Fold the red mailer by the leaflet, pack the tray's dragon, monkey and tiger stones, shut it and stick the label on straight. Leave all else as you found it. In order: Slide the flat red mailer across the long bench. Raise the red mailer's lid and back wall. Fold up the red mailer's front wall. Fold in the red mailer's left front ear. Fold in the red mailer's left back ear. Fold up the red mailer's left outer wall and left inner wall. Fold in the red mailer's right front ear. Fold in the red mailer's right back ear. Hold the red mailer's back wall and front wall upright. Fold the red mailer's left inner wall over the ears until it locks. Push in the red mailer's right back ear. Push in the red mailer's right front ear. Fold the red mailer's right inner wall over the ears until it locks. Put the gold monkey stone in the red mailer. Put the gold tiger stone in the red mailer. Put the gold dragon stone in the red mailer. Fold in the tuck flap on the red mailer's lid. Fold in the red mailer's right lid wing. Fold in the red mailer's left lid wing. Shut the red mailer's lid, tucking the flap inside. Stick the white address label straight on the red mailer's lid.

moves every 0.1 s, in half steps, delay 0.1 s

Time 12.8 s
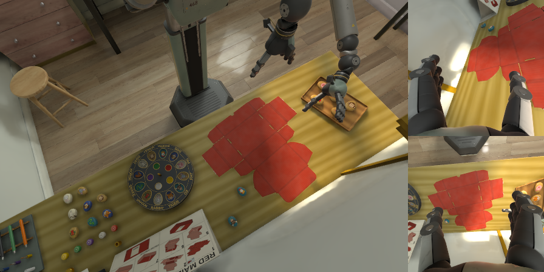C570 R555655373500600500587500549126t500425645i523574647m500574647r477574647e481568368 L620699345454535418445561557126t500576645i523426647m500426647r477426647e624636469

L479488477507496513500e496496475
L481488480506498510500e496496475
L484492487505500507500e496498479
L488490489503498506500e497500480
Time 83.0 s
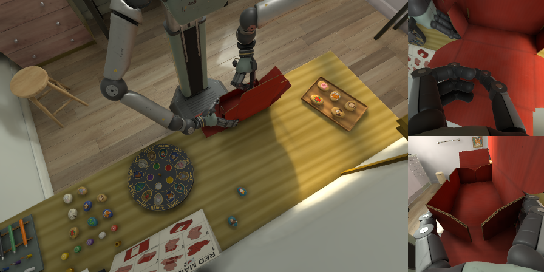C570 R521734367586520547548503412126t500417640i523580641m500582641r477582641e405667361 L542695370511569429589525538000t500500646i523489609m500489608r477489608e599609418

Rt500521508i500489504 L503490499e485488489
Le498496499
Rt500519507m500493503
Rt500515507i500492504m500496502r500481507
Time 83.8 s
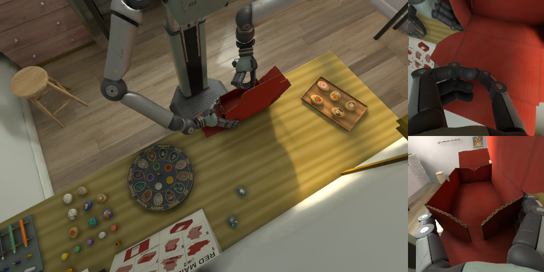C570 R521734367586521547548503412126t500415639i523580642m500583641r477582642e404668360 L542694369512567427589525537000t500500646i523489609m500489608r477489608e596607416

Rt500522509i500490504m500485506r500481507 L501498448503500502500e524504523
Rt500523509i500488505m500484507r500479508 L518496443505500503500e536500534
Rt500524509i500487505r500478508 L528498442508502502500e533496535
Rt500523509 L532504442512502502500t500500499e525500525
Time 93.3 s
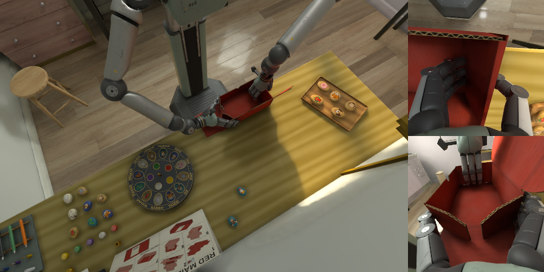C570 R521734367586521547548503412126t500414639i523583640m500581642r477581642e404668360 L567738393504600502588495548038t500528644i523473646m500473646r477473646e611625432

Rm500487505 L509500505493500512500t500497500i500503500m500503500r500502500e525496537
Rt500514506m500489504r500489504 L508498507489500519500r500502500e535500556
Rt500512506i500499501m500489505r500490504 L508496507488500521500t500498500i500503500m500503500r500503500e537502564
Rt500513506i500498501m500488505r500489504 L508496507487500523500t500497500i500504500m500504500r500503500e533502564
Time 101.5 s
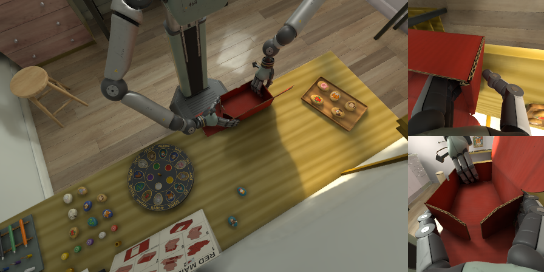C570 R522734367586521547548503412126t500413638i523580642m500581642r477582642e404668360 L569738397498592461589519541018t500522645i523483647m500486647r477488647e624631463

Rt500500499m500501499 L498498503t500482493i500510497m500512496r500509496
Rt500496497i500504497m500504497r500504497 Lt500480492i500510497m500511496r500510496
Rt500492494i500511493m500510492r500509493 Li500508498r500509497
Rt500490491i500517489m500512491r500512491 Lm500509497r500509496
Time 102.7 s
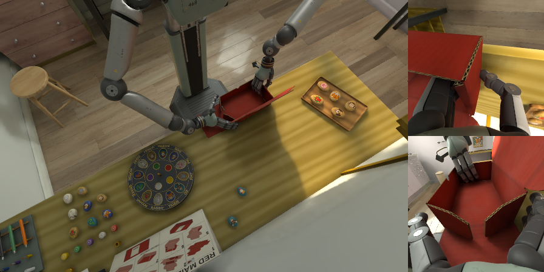C570 R520734367586521547548503412126t500402630i523595633m500596632r477594633e404668361 L569738397498592461589519541004t500514643i523491645m500493645r477493645e624631464

R444474480467490502500
R444460485450484504500
R451454493441482504500 Lt500485494i500506498r500509497
R457452499436480503500
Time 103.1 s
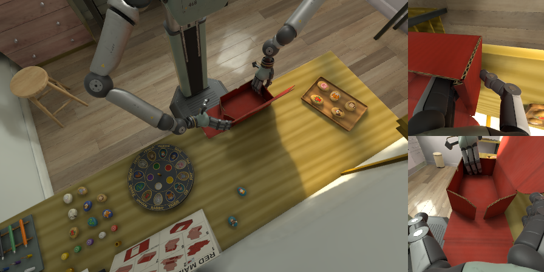C570 R509728362582535546554480419126t500402630i523595633m500596632r477594633e395657358 L569738397498592461589519541004t500514643i523491645m500493645r477493645e624631464

R462452502434480504500
R464454503435480505500i500501499 Lt500483492r500510496
R466460504441482504500
R473466503451484502500i500502499
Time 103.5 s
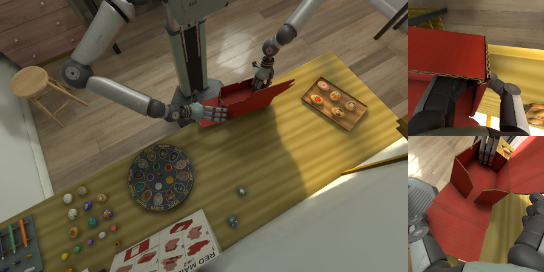C570 R500719362574558534566448446126t500402630i523595633m500596632r477594633e384642359 L569738397498592461589519541004t500515644i523493644m500494645r477493646e624631464

R483476502467490502500t500501500
R490484501480494503500
Ri500499500 L500500500
R497498501498498499500
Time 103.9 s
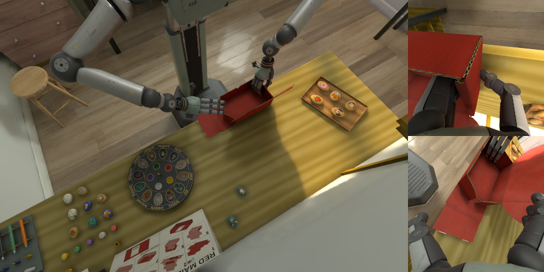C570 R497715362571566525570439463126t500403630i523597632m500596632r477594633e379636361 L569738397498592461589519541004t500514643i523492645m500493646r477493646e624631464

hold
hold
R501498503i500502499
hold
hold
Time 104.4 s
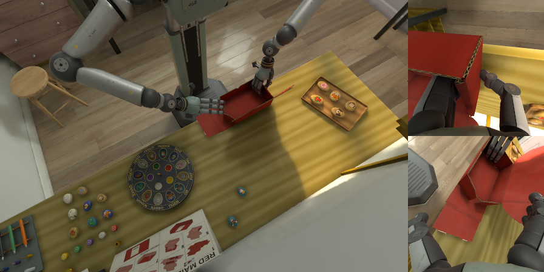C570 R497715362571566525570439463126t500403630i523595633m500596632r477594633e379636361 L569738397498592461589519541004t500514643i523492645m500493646r477493646e624631463

R501498503 L501498503
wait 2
R499498502
Rt500512510i500492506m500492506r500494505 Lt500484493i500507497m500511496
Rt500544523i500469518m500469518r500470518
Rt500578524i500437524m500437524r500438523
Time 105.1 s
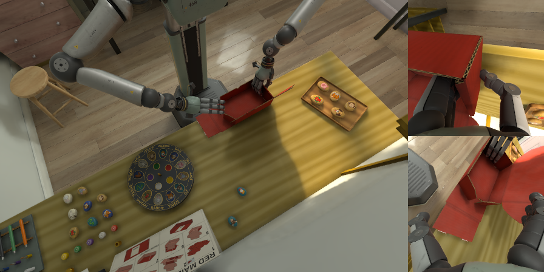C570 R497715362571566526570439463126t500413638i523588639m500588639r477588639e379636361 L569738397498592461589519541004t500514643i523492645m500493646r477493646e624631464

Rt500603507i500427517m500427517r500427517
Rt500605481i500438506m500438506r500439506
Rt500572477i500464499m500464499r500464500
Ri500492500m500492500r500492500
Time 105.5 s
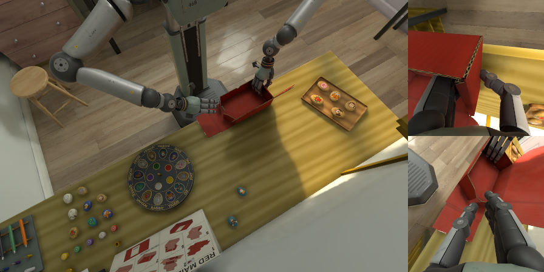C570 R497715362571566526570439463000t500513647i523515656m500524657r477516656e379636361 L569738397498592461589519541004t500514643i523492645m500493646r477493646e624631464

Rt500517490i500496498m500488497r500496498
Rt500507494i500494489m500479488r500493489
Rt500492499i500489470m500475469r500489470
Rt500485500i500497457m500481455r500501457
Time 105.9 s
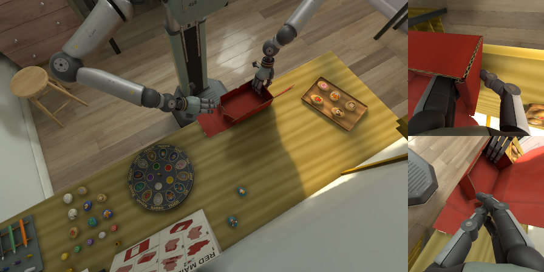C570 R497715362571566526570439463000t500517645i523506650m500526654r477506650e379636361 L569738397498592461589519541004t500514643i523492645m500493646r477493646e624631464

Rt500482500i500506467m500485461r500508465
Rt500483502i500510483m500486469
Ri500506496m500500489r500504494
Rt500495500i500504497m500502497r500502498
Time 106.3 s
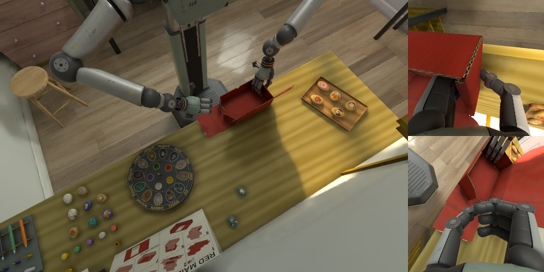C570 R497715362571566525570439463000t500501645i523508611m500511613r477509610e379636361 L569738397498592461589519541004t500514643i523492645m500493646r477493646e624631464

R501498503t500499499m500500496 Lt500485494i500506497r500509496
R521498507494496499500t500501500 Lt500489496i500505498m500509496r500507497
R550498514485490498500t500500501i500501499 Lt500491497i500503499m500508497r500506498
R580496521478486499500e565528458 Lt500492497m500507497r500505498
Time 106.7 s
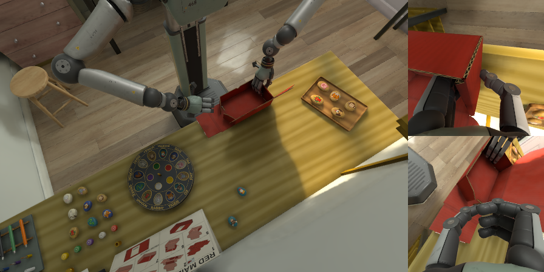C570 R502715364570567525571437469000t500500644i523511609m500512609r477510609e382639359 L569738397498592461589519541004t500515644i523492645m500493646r477493646e624631464

R600496526473482499500e586532449 Lt500493498i500502499m500506497
R611496530469478499500t500500501m500499499 Lt500494498r500504498
R611496530468476500500
R613494531468476500500 Lt500494498i500502499m500505498
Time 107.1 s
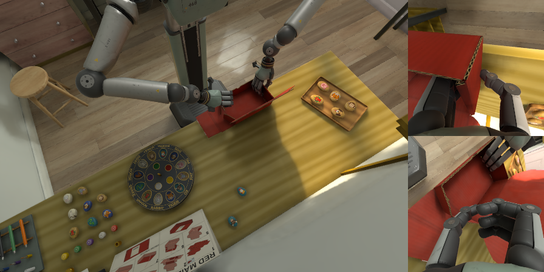C570 R522714368568571521573432491000t500499645i523511608m500512609r477510609e397644351 L569738397498592461589519541005t500515644i523491645m500493646r477493646e624631464

R615494532469476499500t500501500e633518467 Li500501499
R613496531469476499500e637508476 Lt500495498
R613498531468476500500e641504485
R608502533469476501500e637502496
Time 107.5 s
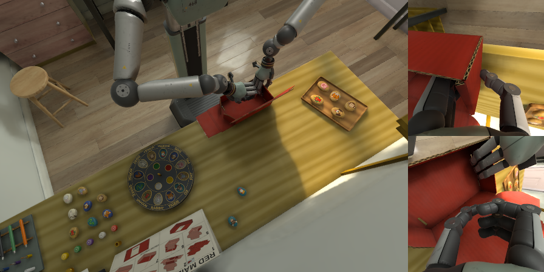C570 R547714374564575516572434521000t500500645i523511608m500511608r477510609e426649343 L569738397498592461589519541005t500515644i523491645m500493646r477493647e624631464

R604504535469476501500e631496507
R583510532477482501500e609496515
R561516530487488499500
R540520522494494499500
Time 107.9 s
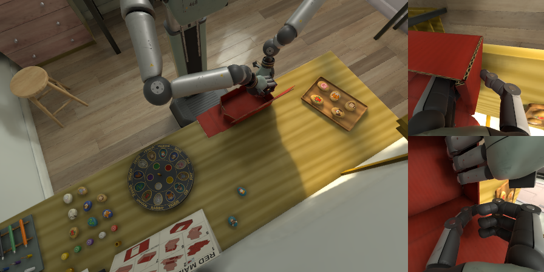C570 R570717382561578511567441545000t500500645i523511608m500511608r477511609e457649345 L569738397498592461589519541005t500516644i523491645m500493646r477493646e624631464

R529522518
R515520511
R501518503
R494518499
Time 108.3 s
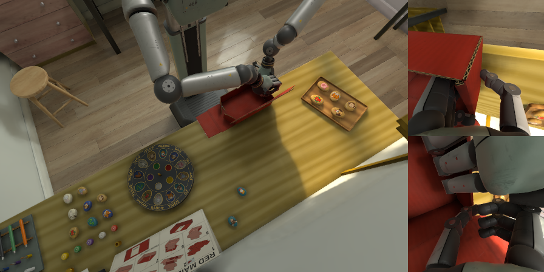C570 R574721384561578511567442546000t500500645i523511608m500511608r477511609e462651347 L569738397498592461589519541005t500516644i523491645m500493646r477493646e624631464

R489520499 Lt500495499r500503499
R489524499t500496502
R491528500
R491530500t500492505
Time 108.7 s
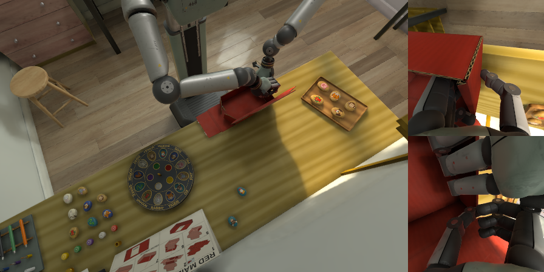C570 R573724383562578511566441546000t500509639i523511608m500511608r477511609e460653348 L569738397498592461589519541006t500516644i523491644m500493646r477493646e624631464

R491530500t500488507
R492526502t500485509
R492522502t500482511 L498498499
Rt500480512 Lt500493498i500501500
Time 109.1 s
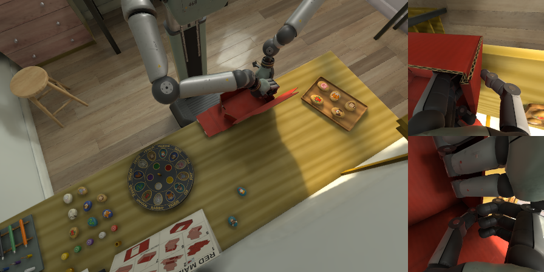C570 R573726383563577511566440546000t500515635i523511608m500511608r477511609e459654348 L569738397498592461589519541006t500516645i523491644m500493646r477494646e624631464

Rt500477513
Rt500475514
Rt500473515
Rt500471515
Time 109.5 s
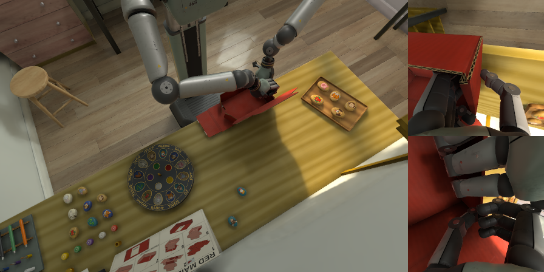C570 R573725383563577511566440546000t500514636i523511608m500511608r477511609e459654348 L569738397498592461589519541006t500516645i523491645m500493646r477494646e624631464

Rt500468516
R492524502t500466516
R490530501t500465516
R488536500t500463515 L497498498
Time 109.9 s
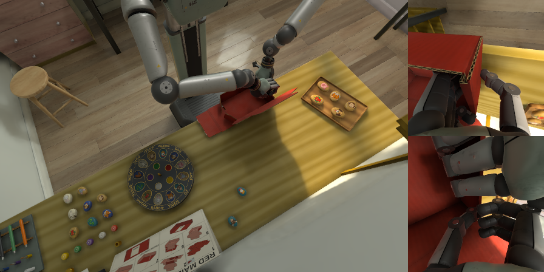C570 R573725383563577511565440546000t500512638i523511608m500511608r477511609e459654348 L569738397498592461589519541006t500516645i523491645m500493646r477494646e624631464

R488542498t500461515
R488542498t500458516 L497498498t500493497
Rt500456516 Lr500502499
R488540500t500455517
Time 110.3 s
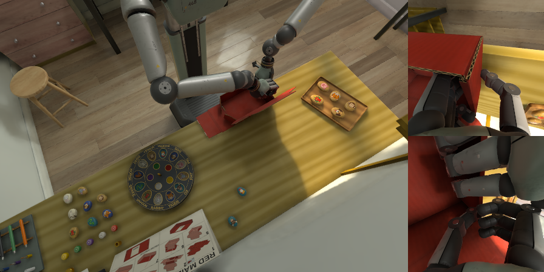C570 R573725383564576512565439546000t500513637i523511608m500511608r477511609e458655348 L569738397498592461589519541006t500517645i523491645m500493646r477494646e623631463

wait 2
R487544499 L497498498
R485546498t500454517 L495498497
R485548498t500454517 Li500501500
R485548498
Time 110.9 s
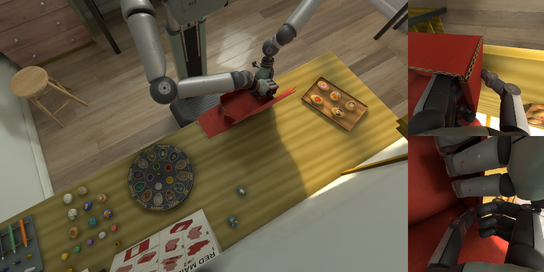C570 R573726383564576512564438546000t500513637i523511608m500511608r477511609e457655348 L569738397498592461589519541006t500517645i523491645m500493646r477494646e623631463

R485548498
Rt500452517
Rt500451518 Lr500501500
Rt500451518
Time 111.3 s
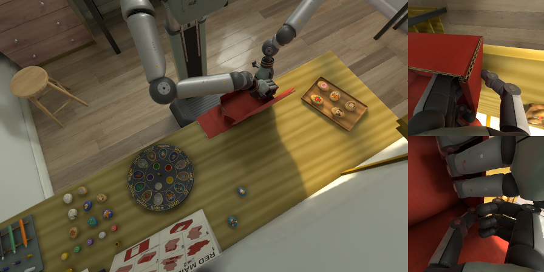C570 R572726382564576512564438546000t500515636i523511608m500511608r477511609e457655348 L569738397498592461589519541006t500517645i523491645m500493646r477494646e623631463

L497498498
R487546499
R487544499 Lt500490496i500502499m500505498r500502499
R491528500 Lt500484493i500505498m500508497r500505498
R495508502e519488499 Lt500485494m500507497
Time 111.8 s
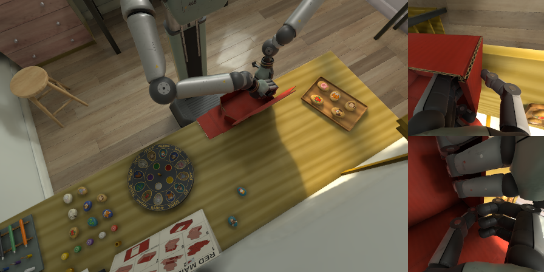C570 R572726382564576512564438546000t500514637i523511608m500511608r477511609e457655348 L568738397498592461589519541006t500517645i523491645m500493646r477494646e623631463

R499494502 Lt500495499i500502500m500502499r500501500e498496495
R497484501496498507500t500455513 Lt500501500i500499500m500499500r500499500
R483474490t500462509 Lt500502500i500499500r500499500
R466466483498498503500 Lt500502500i500499500m500499500r500499500
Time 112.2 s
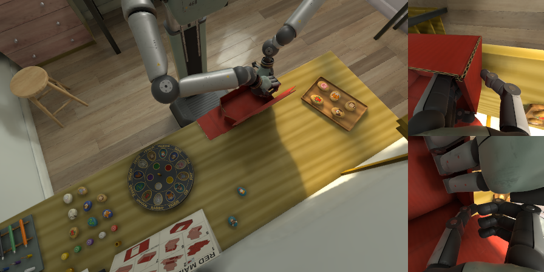C570 R573720383562578512565440547002t500492650i523511608m500511608r477511609e460651347 L568738397498592461589520541007t500517645i523490645m500492647r477493647e623631462

R464468482499498502500t500488501 Lt500502500i500499500r500498500
R473472487t500518495 Lt500504500i500497500m500497500r500496500
R484486496t500526493 Lt500505500i500496500m500496500r500496500
R494494499t500521494 Lt500504500i500496500r500496500
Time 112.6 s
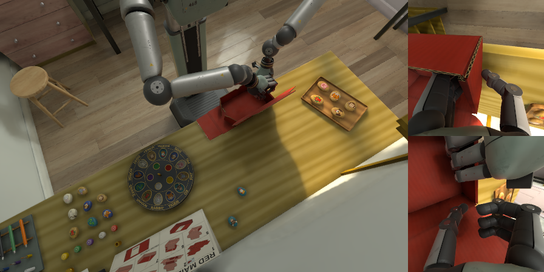C570 R567714380561578512565442548009t500484651i523511608m500511608r477511609e454647344 L568738397498592461589519541014t500521645i523488645m500490646r477490647e623630462

Rt500515495 Lt500501500i500496501m500494500r500494500
Rt500509496 Lt500499500i500496501m500494500r500493500
Lt500498500
Lt500497500m500497500
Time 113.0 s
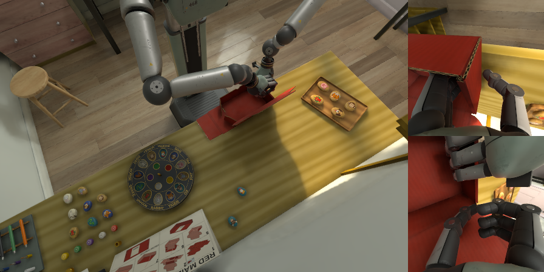C570 R567714379561579512566442548000t500498646i523511608m500511608r477511609e454647343 L568738397498592461589520541020t500522645i523484646m500484646r477484647e623630462

L497500501
hold
R497500501 L497500501i500499500
R496500500 L496500500
hold
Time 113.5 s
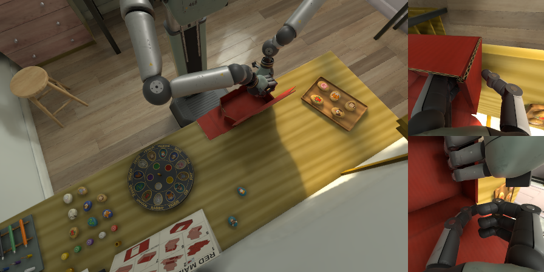C570 R567714379561579512566442548000t500499645i523511608m500511608r477511609e454647343 L568738397498592461589520541020t500520645i523482646m500482647r477482647e623631462

hold
hold
R470498492497494501500 L498504499516496500500
R441496483493488501500 L499506497532492500500t500499500i500501500m500502500r500502500
R414494473488484500500e426474481 L498504492538492498500t500495500i500504500m500505500r500505500
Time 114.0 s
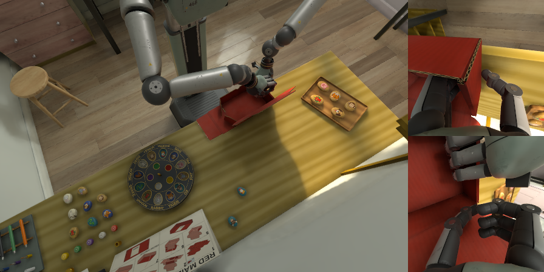C570 R564714379560579513565443550000t500500645i523511608m500511608r477511609e452646343 L568739397498594465589518543020t500520645i523482646m500482647r477482647e623630459

R396496469486482501500 L498506492540492497500r500505500
R390496468486478501500 L500506496536492497500t500498500m500505500r500505500
R385498468486476501500 L501506498529492498500t500501500i500504501m500505500r500505500
R385500468485478503500 L500506500517494498500m500505500r500505500
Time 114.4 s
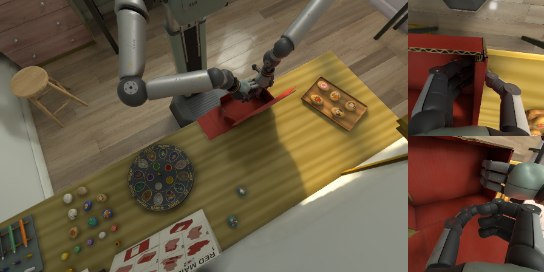C570 R540713371558581513556449566000t500500645i523511608m500511608r477511609e426640340 L568739396500600494586503552013t500518645i523484646m500488647r477487647e615627439

R387500469486478504500e396470513 L499504502507498499500i500504500m500505500r500505500
R395498471487478502500e402466519 L502504505i500505500m500505500r500505500
R404498471487480502500 L501506507501504498500i500506500m500505500r500505500
R431500480492486502500 L499506511501506498500i500505500e497498494
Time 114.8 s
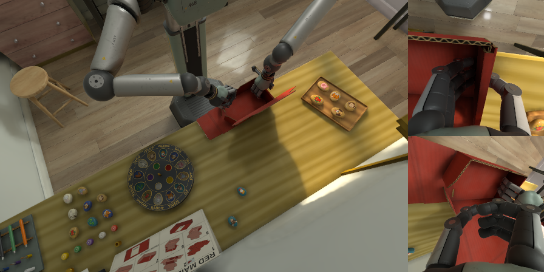C570 R516713365554583514545458579000t500500645i523511608m500511608r477511609e404633345 L568739396500600500585500553009t500520645i523489647m500493647r477492647e614627437

R457500487495490502500 L497506514500506500500i500505500m500499500r500503500e497498496
R482500495 L498506512500506500500t500498499i500500499m500501500r500501500
R496500500 L499508511501504498500t500490497i500502499m500504499r500503499
R501498503 L497516510503502495500t500482493i500505498m500508497r500506497
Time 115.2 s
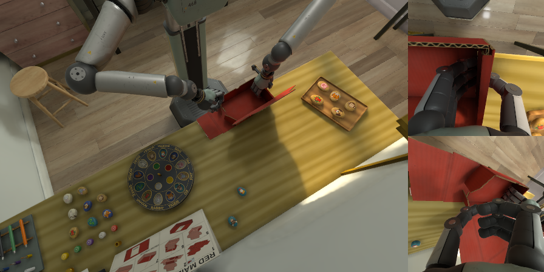C570 R508713362553584514540461583000t500500645i523511608m500511608r477511609e398632347 L567740397501600499587500549007t500520645i523493646m500495646r477496646e614627437

L498522508507502492500t500477490i500509496m500511495r500509495
L498526508507500492500t500478490r500509496
L500526509506500494500
L500526509
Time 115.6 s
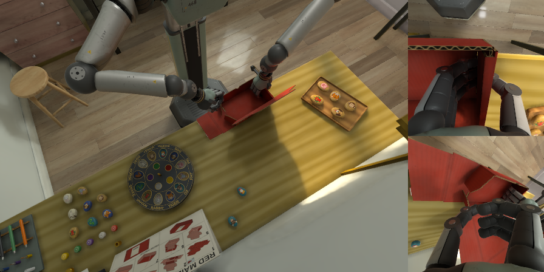C570 R507713362553584514540461583000t500500645i523511608m500511608r477511609e398632347 L567740397506600502587494549004t500519645i523496644m500497644r477498644e610627432

hold
L501526510
hold
hold
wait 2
